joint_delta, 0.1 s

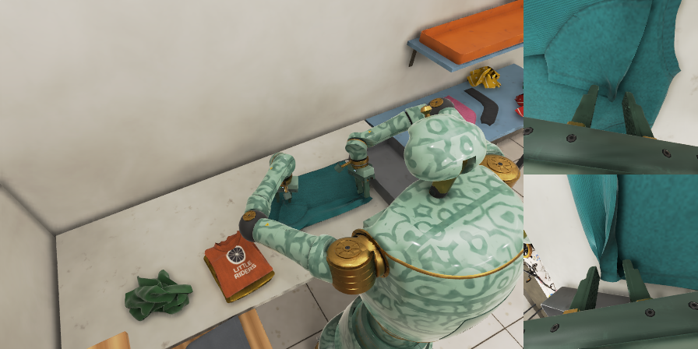R joints 97 30 -119 94 -92 85 -55, 398 -153 833, -44 5 -90, 89 -9 -44, 34. L joints 76 26 -82 81 103 -102 51, 538 133 836, 0 -2 -100, 56 83 -1, 35. Torso joints 305. Base. Camera -152 554 1914, 59 -29 -75, -50 -86 -6

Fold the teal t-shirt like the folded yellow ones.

R510502500508486491515505 L506499500502504492491503 B500500500
